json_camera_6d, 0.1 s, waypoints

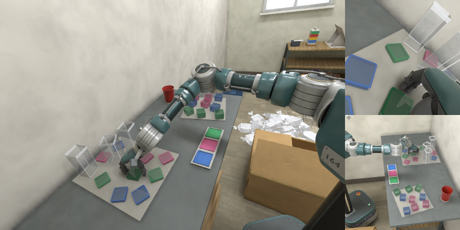R -161 244 672, 11 85 52, -96 -5 29, 71, tips 15 4 124, 24 89 126, 7 90 126, -10 40 67, -22 39 60. Base. Camera 577, -13 -82 -56
{"arm": {"position": [-0.161, 0.244, 0.672], "rotation": [-0.274, 0.529, -0.803, -0.955, -0.051, 0.292], "gripper": 0.071, "thumb": [0.015, 0.004, 0.124], "index": [0.024, 0.089, 0.126], "middle": [0.007, 0.090, 0.126], "ring": [-0.010, 0.040, 0.067], "little": [-0.022, 0.039, 0.060]}, "base": [0.000, 0.000, 0.000]}

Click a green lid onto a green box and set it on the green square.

{"arm": {"position": [-0.161, 0.245, 0.672], "rotation": [-0.281, 0.536, -0.796, -0.952, -0.054, 0.300], "gripper": 0.069, "thumb": [0.015, 0.007, 0.124], "index": [0.024, 0.087, 0.126], "middle": [0.006, 0.088, 0.126], "ring": [-0.010, 0.040, 0.067], "little": [-0.021, 0.039, 0.060]}, "base": [0.000, 0.000, 0.000]}
